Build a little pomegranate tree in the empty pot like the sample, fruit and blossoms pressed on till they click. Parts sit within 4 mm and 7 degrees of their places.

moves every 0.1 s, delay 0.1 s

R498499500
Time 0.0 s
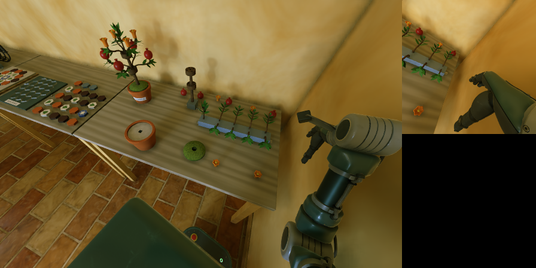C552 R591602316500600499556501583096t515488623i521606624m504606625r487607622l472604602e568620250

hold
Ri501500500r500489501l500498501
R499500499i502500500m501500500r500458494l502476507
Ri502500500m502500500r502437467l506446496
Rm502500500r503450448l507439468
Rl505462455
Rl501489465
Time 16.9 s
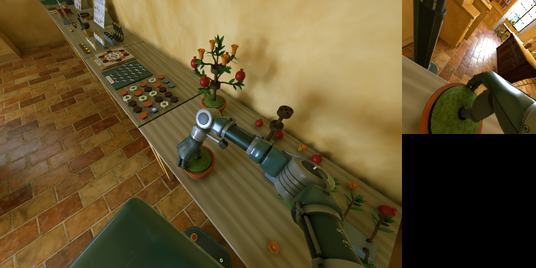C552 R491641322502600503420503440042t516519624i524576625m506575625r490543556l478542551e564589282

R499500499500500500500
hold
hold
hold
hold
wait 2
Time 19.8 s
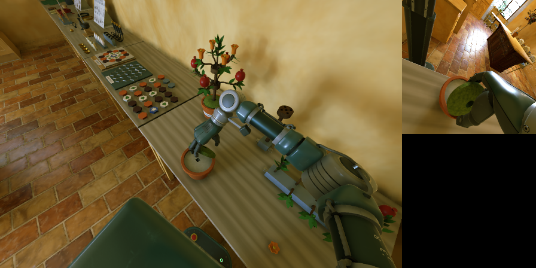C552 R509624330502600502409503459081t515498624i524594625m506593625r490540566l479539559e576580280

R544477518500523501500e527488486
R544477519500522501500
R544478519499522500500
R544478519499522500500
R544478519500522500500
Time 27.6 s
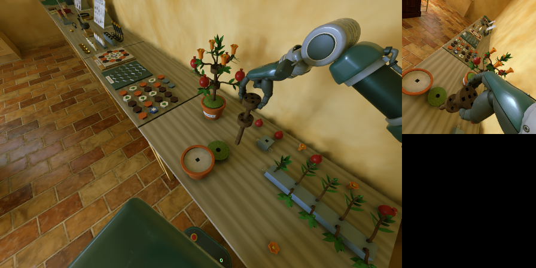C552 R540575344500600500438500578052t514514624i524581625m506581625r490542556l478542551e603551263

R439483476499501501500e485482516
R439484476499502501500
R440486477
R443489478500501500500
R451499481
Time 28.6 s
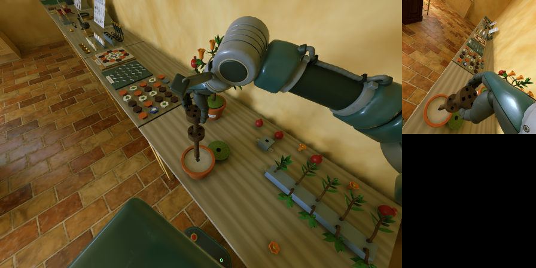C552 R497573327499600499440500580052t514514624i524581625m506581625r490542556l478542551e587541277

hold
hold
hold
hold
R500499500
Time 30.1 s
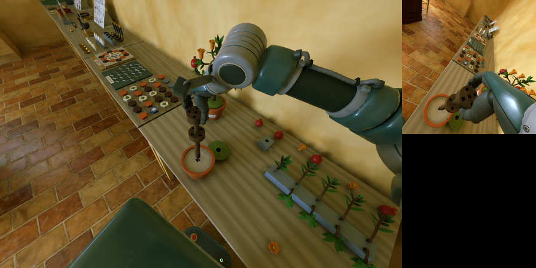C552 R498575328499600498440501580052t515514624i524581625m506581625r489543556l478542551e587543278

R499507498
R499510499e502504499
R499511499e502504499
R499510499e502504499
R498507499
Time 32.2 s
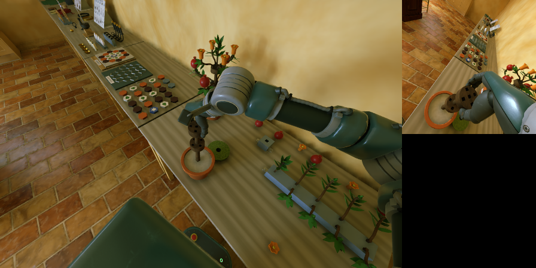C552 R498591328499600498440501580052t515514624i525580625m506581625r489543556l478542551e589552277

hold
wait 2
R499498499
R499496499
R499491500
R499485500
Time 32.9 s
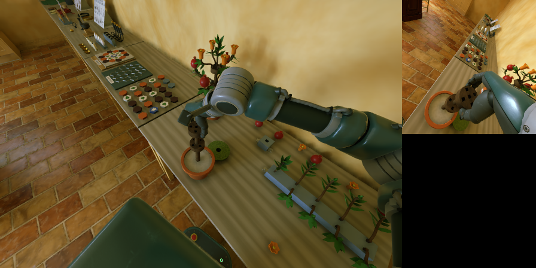C552 R498591328499600498440501580052t514514624i525580625m506581625r489543556l478542551e589552277

R499479499
R498476499
R498477499t502518497i498491499
R499477500
R502475501e501486498
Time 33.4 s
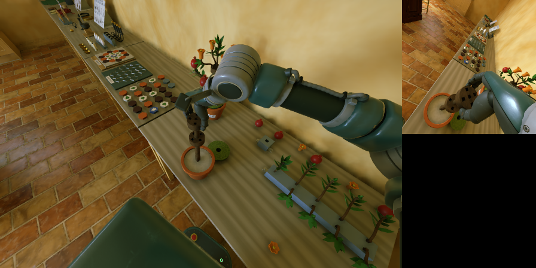C552 R498581328499600498440501580052t515514624i524580625m506581625r489543556l478542551e588547278

R508472503e504484495
R525480509
R543489516
R557501521500499500500
R560506523
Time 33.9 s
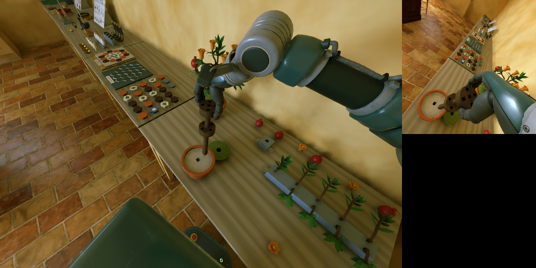C552 R510572333499600498440501580052t515514624i524581625m506581625r489543556l478542551e592542274

R559509522500498500500
R557510522500498500500
R557511522
R558511523501499500500e511510487
R558511523501498500500
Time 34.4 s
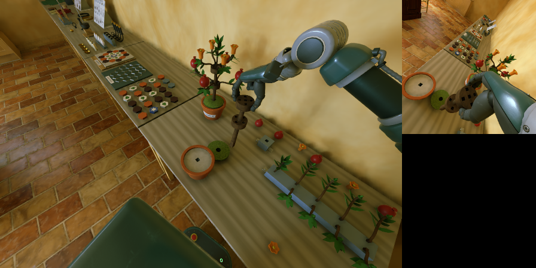C552 R540577344499600498438501578052t515514624i524581625m506581625r489543556l478542551e602551264

R558511523
R557511522500499499500
R558511522500499499500
R557511522500498499500
R554511521
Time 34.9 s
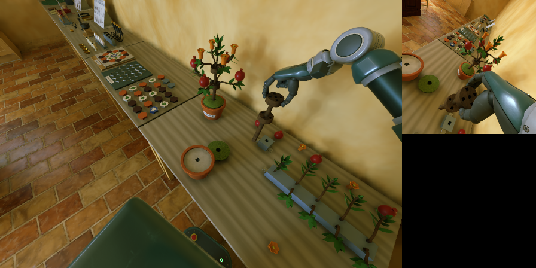C552 R568582355498600498436500577052t515514624i524581625m506581625r489543556l478542551e603555262

R546511518
R537512514
R522514509501499499500e490498510
R509515504e494502506
R501509501
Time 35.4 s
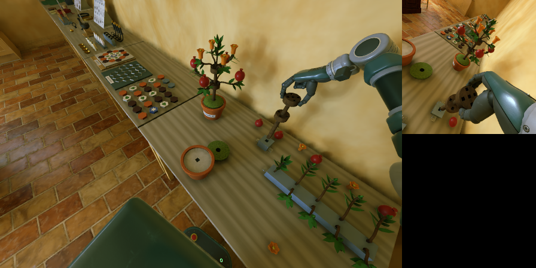C552 R590591363498600498434500575052t515514624i524581625m506581625r489543556l478542551e598556268

Rt500518497
R498498499
hold
R498499499
hold
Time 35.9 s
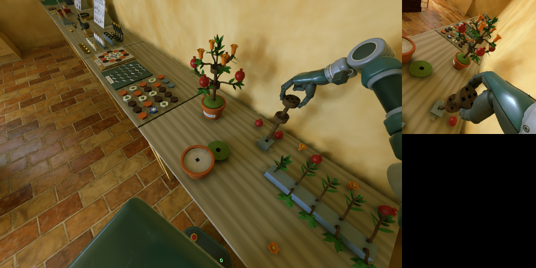C552 R590592364499600499434500575052t515514624i524581625m506581625r489543556l478542551e597556268

hold
R497499499
hold
hold
hold
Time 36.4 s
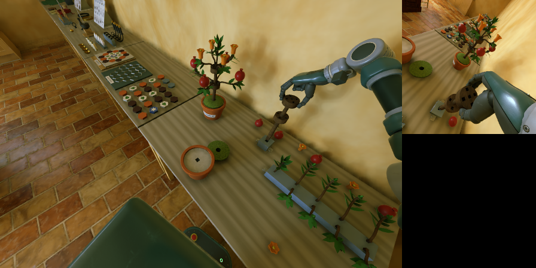C552 R590592364499600499434500575052t515514624i524581625m506581625r489543556l478542551e597556268

R496500497
R495502496
R495504497501500499500
R497505498
R498504499
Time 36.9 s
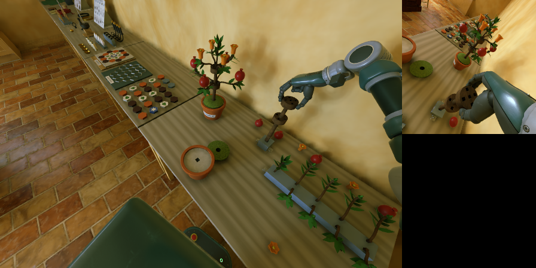C552 R589593363499600499434500575052t515514624i524581625m506581625r489543556l478542551e598558267

R499504499
R498503500
R498504499
R498504499
R499505499
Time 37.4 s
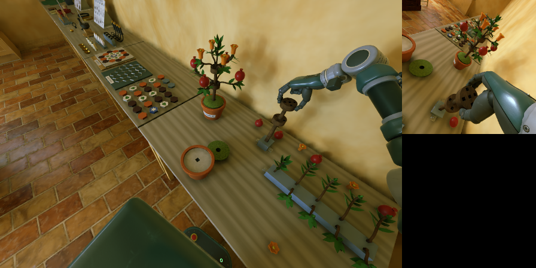C552 R589596363500600500434500575052t514514624i524580625m506581625r489543556l478542551e599559267

hold
R498505500499500500500
hold
hold
hold
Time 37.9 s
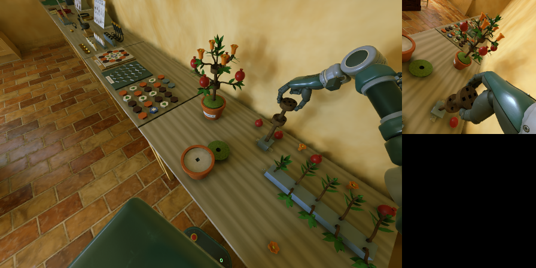C552 R589596364500600500434500575052t514514624i524580625m506581625r489543556l478542551e598559268

R499501498
R499497499
R500496500
R499495501
hold
hold
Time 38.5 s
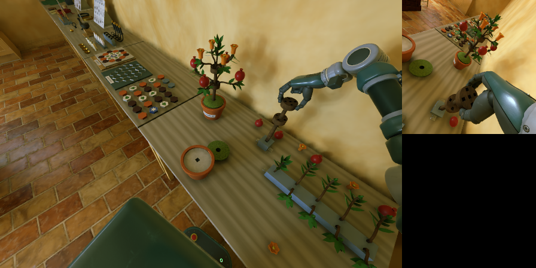C552 R589595363500600499434500575052t514514624i524580625m506581625r489543556l478542551e598558267

hold
R499499500
hold
hold
hold
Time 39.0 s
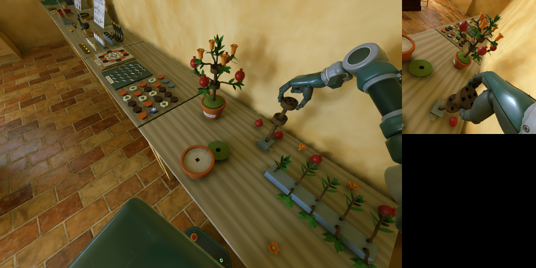C552 R590595364500600499434500576052t514514624i524580625m506581625r489543556l478542551e598558268

R497498498
R498499497t502518498m500492499
hold
R498501499
R498501499
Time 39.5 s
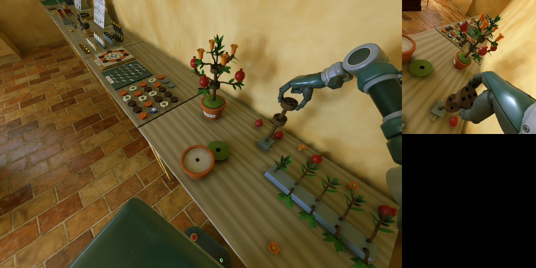C552 R590595363500600499434500575052t515514624i524580625m506581626r489543556l478542551e598558267

R498502499
R499502499
R498503499
hold
R498503499
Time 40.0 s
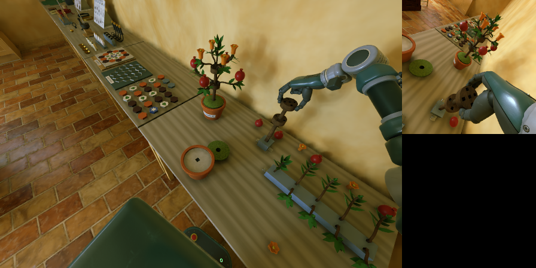C552 R589596363500600499434500575052t515514624i524580625m506581626r489543556l478542551e598559267

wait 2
R498500499
R498498499
R499496499
R499495499
hold
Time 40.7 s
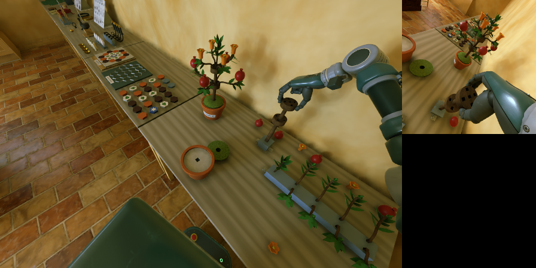C552 R590596363500600499434501575052t515514624i524580625m506581626r489543556l478542551e598559267

hold
R498499499
R498500499
hold
hold
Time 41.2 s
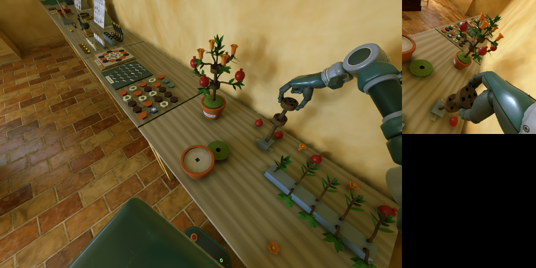C552 R590595363500600499434500575052t515514624i524580625m506581626r489543556l478542551e598559267

hold
R498499500
R499499500
hold
hold
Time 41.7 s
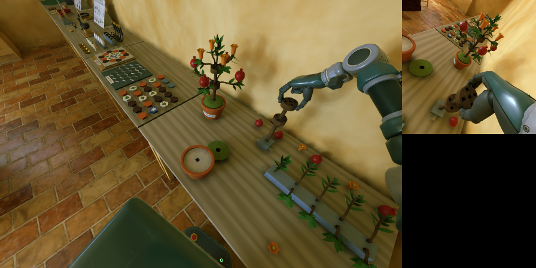C552 R590595363500600499434500576052t515514624i524580625m506581626r489543556l478542551e598559267

R498499499
R499499499
R499499500
R499499500
hold
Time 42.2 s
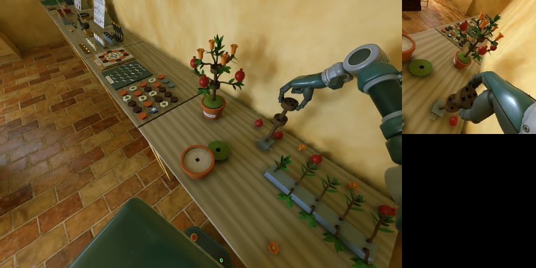C552 R590595363500600499434500575052t515514624i524580625m506581626r489543556l478542551e598559268

hold
hold
hold
hold
hold
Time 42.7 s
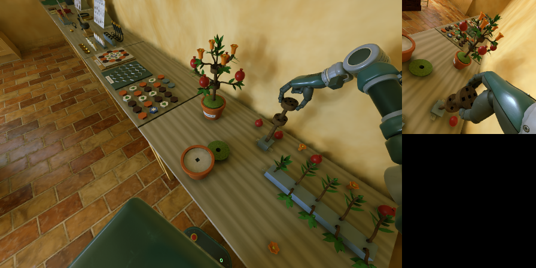C552 R590595363500600499434500575052t515514624i524580625m506581626r489543556l478542551e598559268

hold
hold
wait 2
R499499499
hold
hold
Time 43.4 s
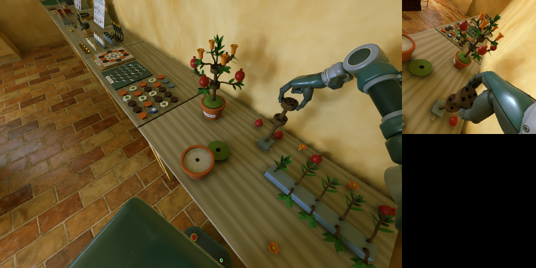C552 R590595363500600499434500575052t515514624i524580625m506581626r489543556l478542551e598559268

hold
R498500499
hold
R498501499
hold
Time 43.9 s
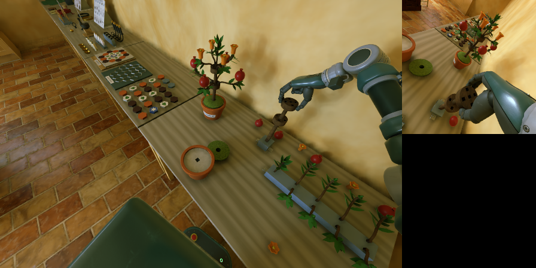C552 R590596363500600499434500575052t515514624i524580625m506581626r489543556l478542551e598559268

R498501499
hold
hold
hold
R497505499
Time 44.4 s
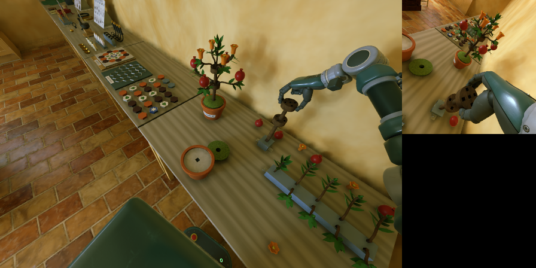C552 R590597363500600499434500575052t515514624i524580625m506581626r489543556l478542551e598559268

R497512499
R497516498
R497514498
R497511498
R497508499
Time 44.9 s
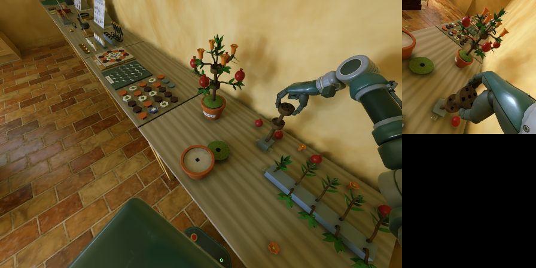C552 R590602363500600499434500575052t515514624i524580625m506581626r489543556l478542551e598562267

R498505499
R498503499
Re499498501
R498500499
hold
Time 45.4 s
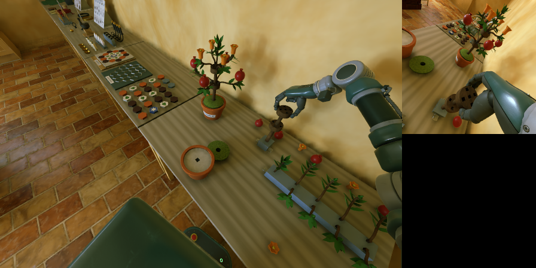C552 R590606363500600499434501575052t515514624i524580625m506581626r489543556l478542551e598564266

R498499499
hold
R498499499t500509499i500496500m500496499
Rt501500500i500499500m500499500
Rt500499500i500501500m500501500
Rt500499500i500502500m500502500
Rt500499500i500502500m500503500
Rt500498500i500503500m500503500
Rt500492500i500508500m500507500r500498504l501498502
Rt500491500m500507500r500499504l500499503
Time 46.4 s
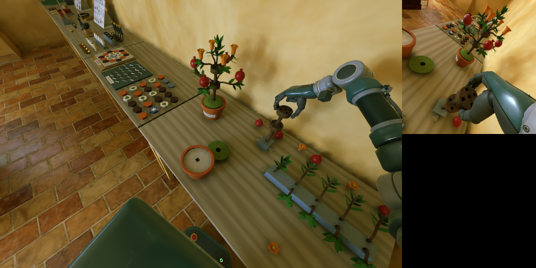C552 R590605363500600499434500575058t515511624i524583625m506584626r489543556l478542551e598564267

Rr500498507l501498506
Rl500500504
Rt500499500i499501500r500500504l500500502
Rr500500502l500500502
R496494499r500500502
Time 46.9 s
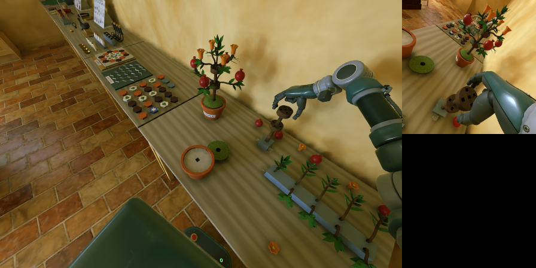C552 R590605363500600499434500575074t515502624i524591626m506591626r490541563l478540557e598564267

R493484497
R481486494r500500502l501500501
R464503488
R450523487500499500500
R445533490501499501500l500499501e501520493
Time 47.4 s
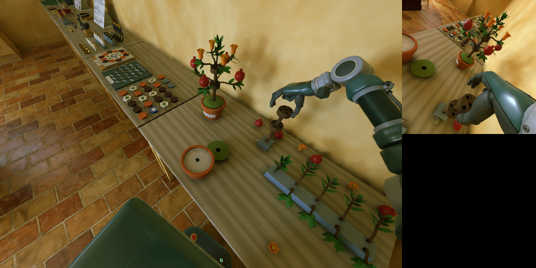C552 R583602361500600499434500575074t515502624i523591626m506591626r490541566l479540559e600564264

R444536495
R444538497501499501500
R444539498
R445540499501499501500
R446539499
